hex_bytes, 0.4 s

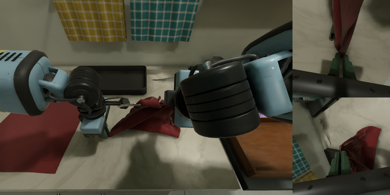R 86 256 252, 1 71 71, -4 71 -71, 4. L -145 393 220, -1 100 0, 0 0 -100, 9. Base. Head 0 45. Camera 1207, 0 71 71, 100 0 0

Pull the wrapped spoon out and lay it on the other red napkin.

7E88418096F88307E9FFF6D580C67C7FA7FD7F4C5F800800800800800
